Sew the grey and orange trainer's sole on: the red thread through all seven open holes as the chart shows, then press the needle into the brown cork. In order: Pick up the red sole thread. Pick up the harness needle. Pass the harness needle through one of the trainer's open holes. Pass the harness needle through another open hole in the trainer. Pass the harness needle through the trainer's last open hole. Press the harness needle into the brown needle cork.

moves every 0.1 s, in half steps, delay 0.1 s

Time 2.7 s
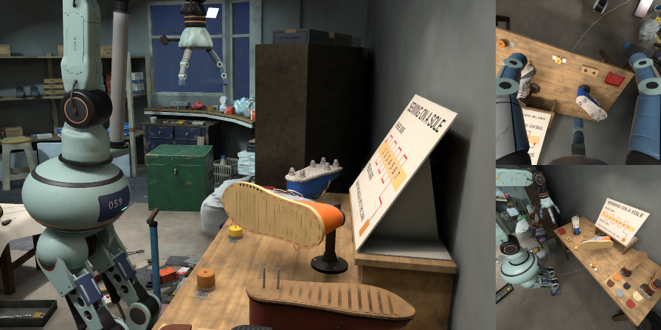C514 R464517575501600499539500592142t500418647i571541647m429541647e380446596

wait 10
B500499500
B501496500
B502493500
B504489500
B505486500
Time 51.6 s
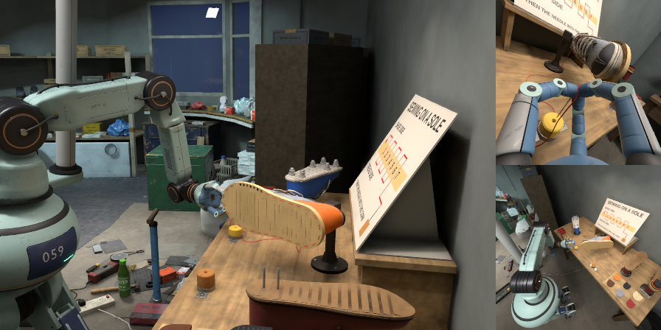C514 R490599550568492427427505432000t500492634i505503635m494503634e433524568

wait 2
R501480498501500498500
R503458499507502493500
R506450499527510482500
R510452500545516470500
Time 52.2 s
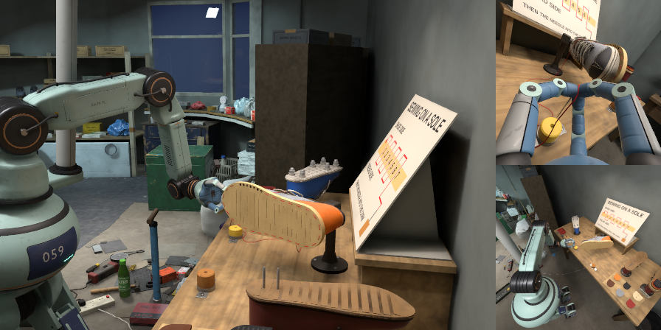C514 R491594550566493426426511433000t500492634i505503635m494503634e433517567

R513452499552520463500
R514454497555524460500
R518456495555526460500
R521456495553526459500
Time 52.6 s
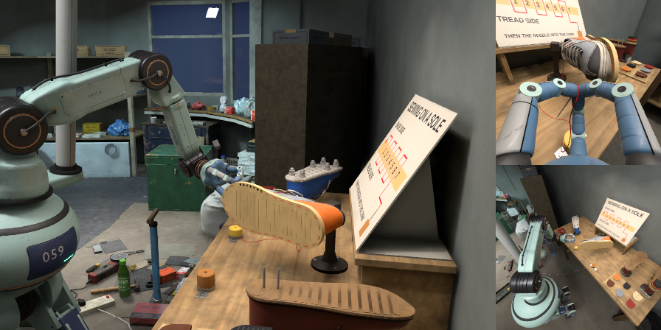C514 R493584549554508416427555459000t500492634i505503635m494503634e432505562

R521458495550528459500
R523458494550530459500
R525462493548530458500
R525462493548532458500
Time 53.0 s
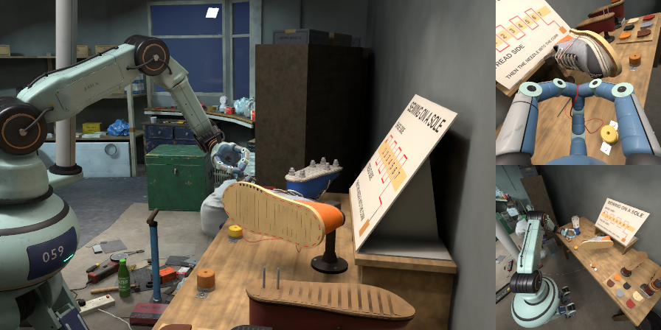C514 R498575547541527413445584500000t500492634i505503635m494503634e431497556

R525462493548534458500
R527462489546536459500
R527462489545536460500
R527464489545538460500
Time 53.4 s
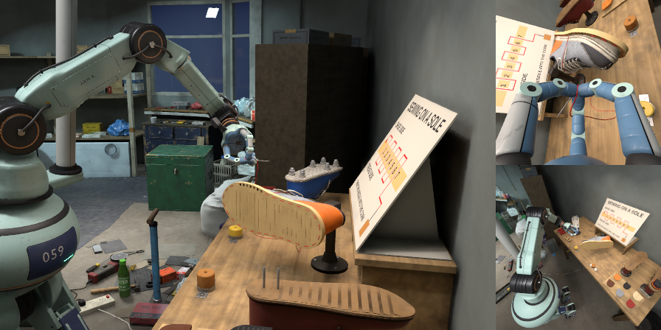C514 R503567545530546416480589542000t500492634i505503635m494503634e431489549

R527464489543540459500
R527464489542540461500
R528464488542542461500
R530464484541546462500
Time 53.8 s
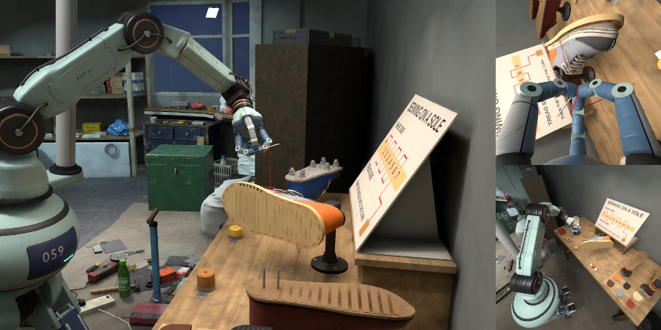C514 R509560543523564427523569568000t500492634i505503634m494503634e431483541

R530468482539546464500
R531472480539546464500
R531474476538550466500
R534476472537552467500
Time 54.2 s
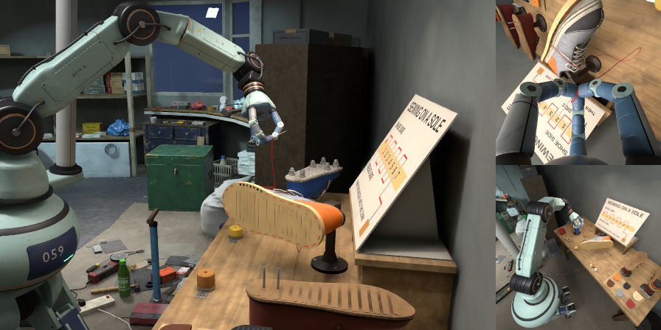C514 R515553539519579441563536569000t500492634i505503634m494503634e432480534

R533482470536552469500
R533486467535554471500
R533492462535558473500
R532500461533558477500
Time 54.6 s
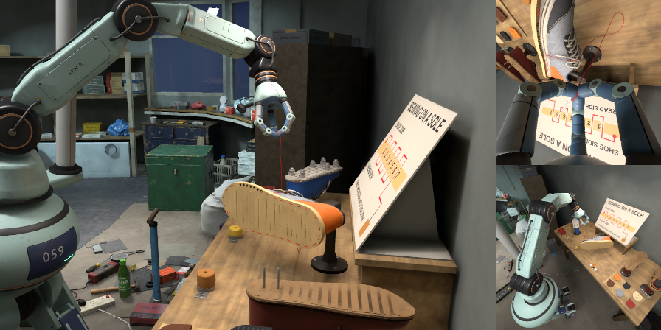C514 R522550533517589457591502541000t500492634i505503634m494503634e434479526

R527510461532558478500
R523520463533560481500
R518528464532562486500
R513538467531564490500
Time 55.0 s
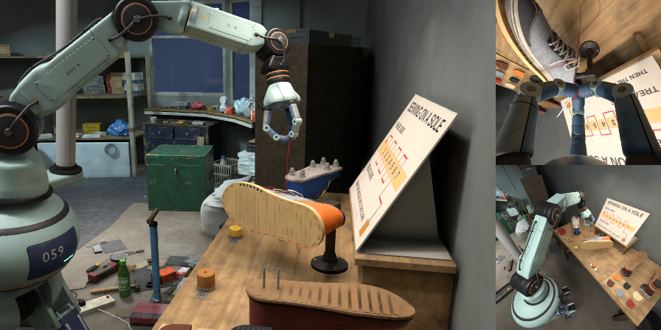C514 R528553525515595473598482494000t500492634i505503634m494503634e437480518

R505546475529564493500
R499550480528564495500
R495552482526560498500
R491554484522552500500
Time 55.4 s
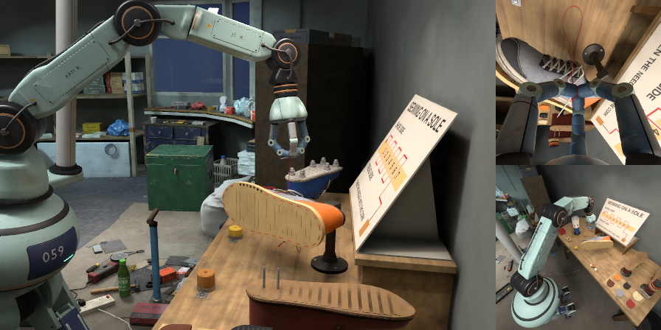C514 R529563520510599488582485445000t500492634i505503634m494503634e440483512

R491554489514530500500
R491548492506510499500
R493528495
R497510498
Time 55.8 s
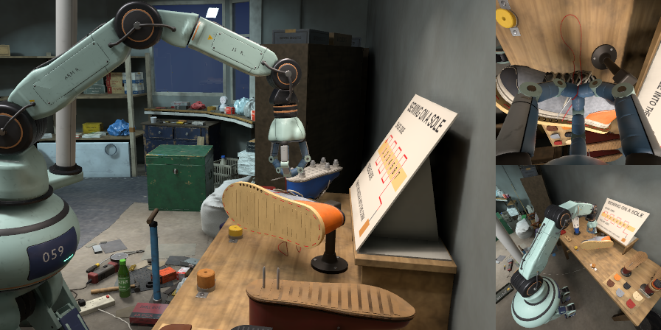C514 R527574518508599495570490429000t500492634i505503634m494503634e440484510

hold
hold
hold
hold
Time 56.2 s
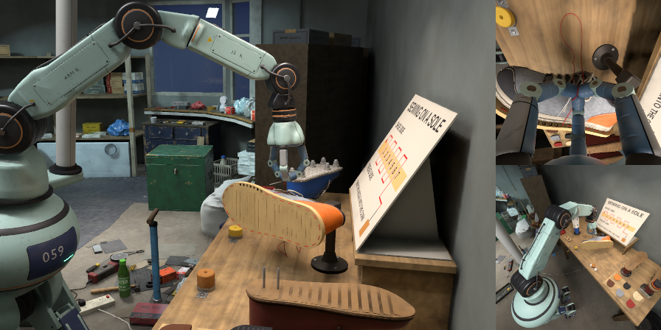C514 R527575518509599495570490430000t500492634i505503634m494503634e440484510

hold
hold
hold
hold
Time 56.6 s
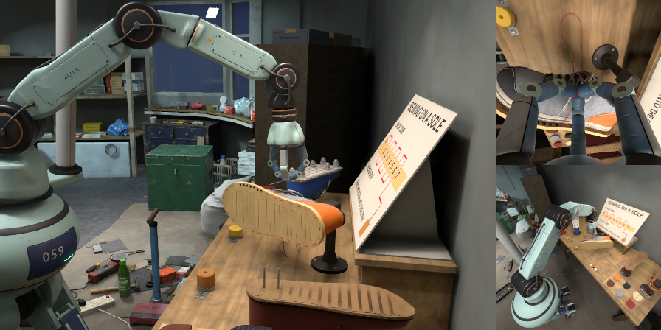C514 R527575518509599495570490430000t500492634i505503634m494503634e440484510

hold
hold
hold
hold
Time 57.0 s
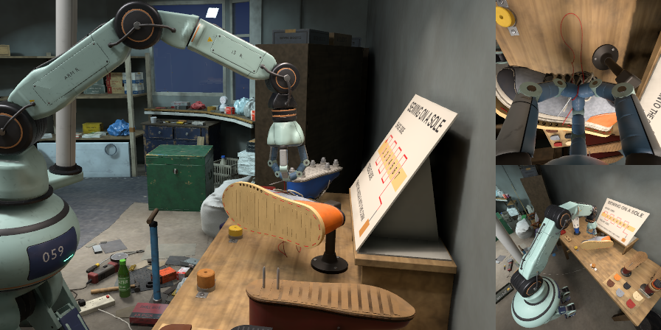C514 R527575518509599495570490430000t500492634i505503634m494503634e440484510

hold
R500502490499500502500
R498502479499502502500
R494504474
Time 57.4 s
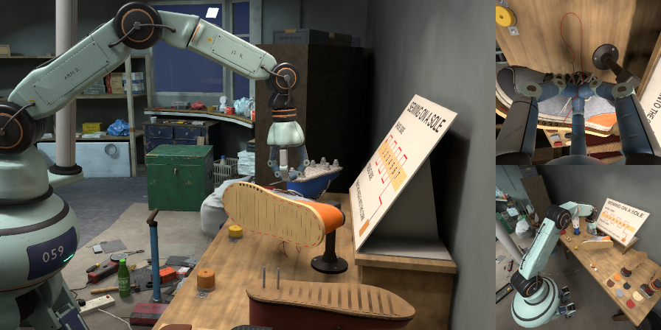C514 R526575516508599494570490430000t500492634i505503634m494503634e441484509

R488502475
R489502485499500502500
R493504493
R497504493
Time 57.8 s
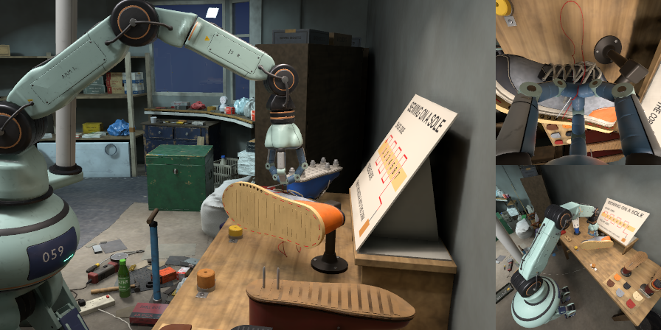C514 R524576512507600494570490429000t500492634i505503634m494503634e440483508

R497504491
R496504492
R495504494
R493502493
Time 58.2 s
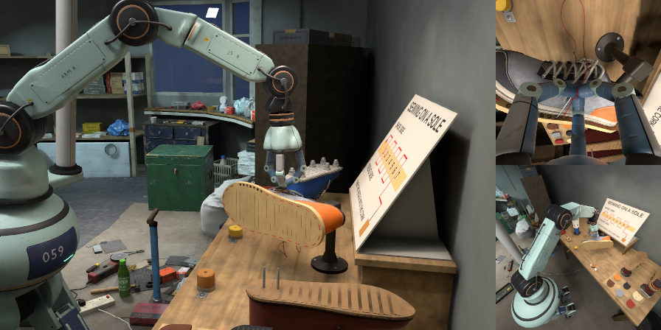C514 R524577510507600494570490429000t500492634i505503634m494503634e439482507

R491498492
R485496487
R478498482
R478500480
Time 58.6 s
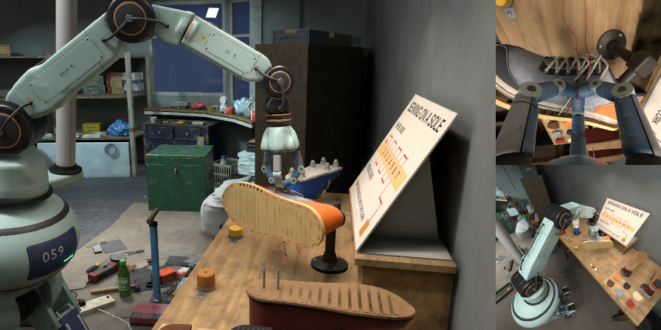C514 R521576508507600493570490429000t500492634i505503634m494503634e437479505

R479500478
R482500480
R486498485
R490500493
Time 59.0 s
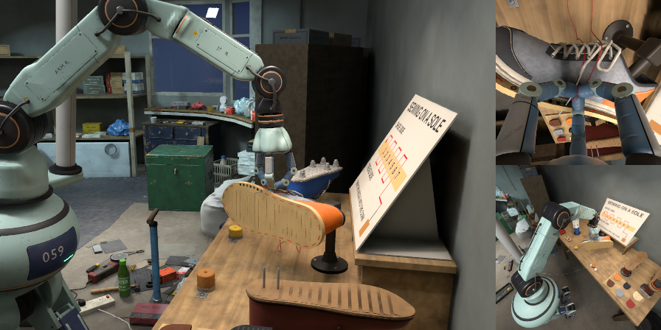C514 R517576504507600494570490429000t500492634i505503634m494503634e435477504

hold
hold
hold
Rt500508494i489494491m511494491
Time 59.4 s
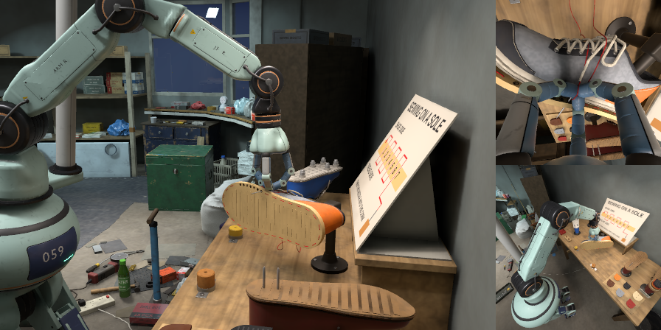C514 R516576503507600493570490429000t500492634i505503634m494503634e434476503

Rt500503496i495497494m505497494
Rt500494498i505503497m495503497
Rt500490500i510506498m490506499
Rt500489501i510506500m490506500
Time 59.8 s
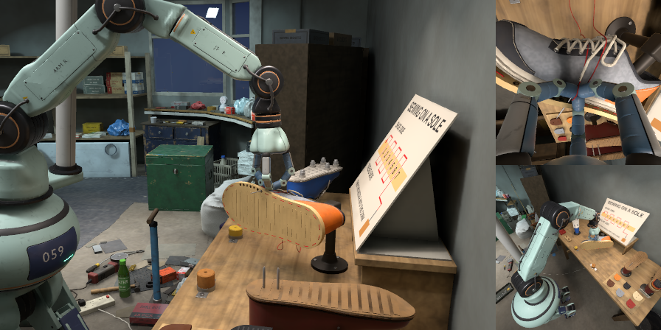C514 R516576503507600493570490429002t500489632i507504632m493504632e434476503

Rt500494500
hold
hold
hold
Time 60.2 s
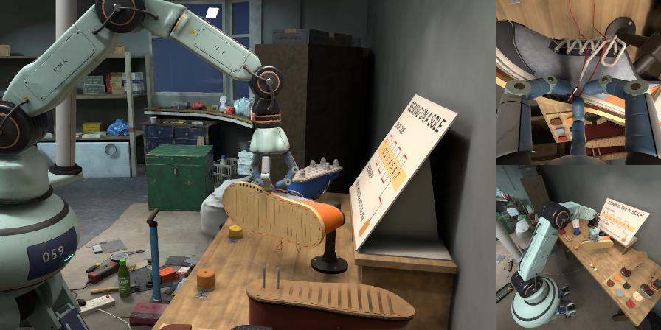C514 R516576503507600493570490429020t500481632i516509633m485509632e434476503

R500496500
R500490500501500498500
R499478497504500491500
R499474494504500488500t500501500
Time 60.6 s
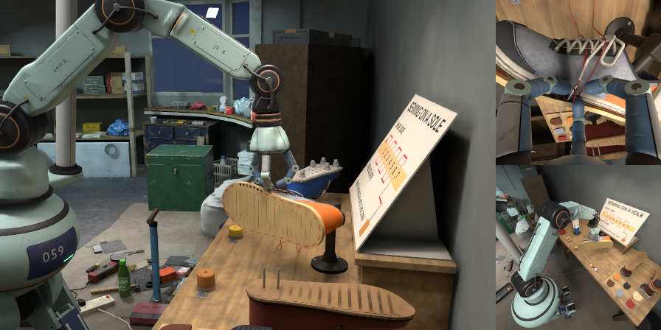C514 R516575503509599494570490429021t500481632i516509633m484509632e432474503

R496482495501500491500
hold
hold
R502500501
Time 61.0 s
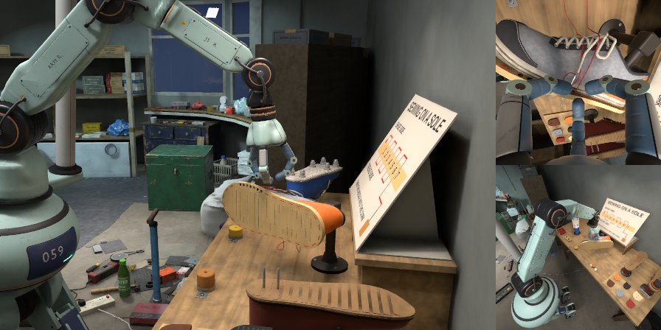C514 R515572502514599495569487429021t500482632i516509633m484509632e429471502

hold
hold
R502500501
hold
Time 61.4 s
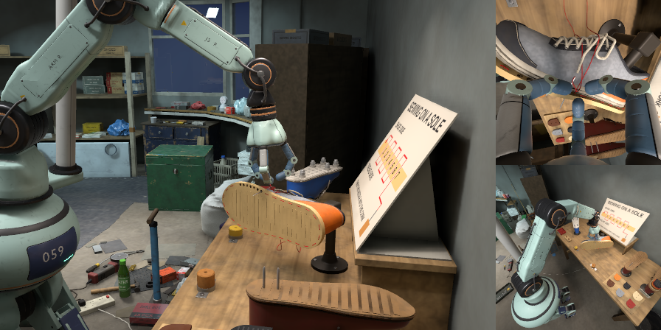C514 R515572502514599495569487429020t500482632i516509633m484509632e430471502

hold
hold
R485498483502498494500i499500499
R469498464503498485500t500502499i496498498m503498498
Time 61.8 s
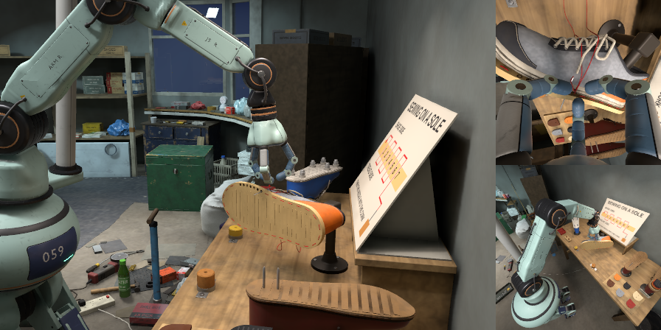C514 R515572502515599495569486429020t500482632i516509633m484509632e428470502

R456502455504500483500t500504500i497498500m503498500
R454512458503500485500t500502499i498498499m502499499
R470526480504498488500t500502501i499499501m502499501
R490536500502498490500t500501500i497498499m502499499
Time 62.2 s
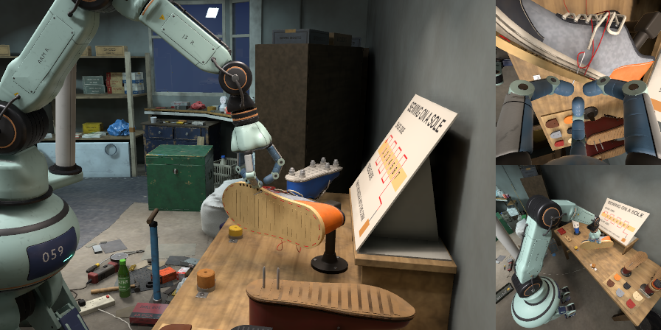C514 R507573494526596498568480429014t500485632i513507632m487508632e420464498

R501524506t500499501i501500501m499501501
R501508503t500502499i497498499m503498499
Rt500500501i502501502m500500501
Rt500501500
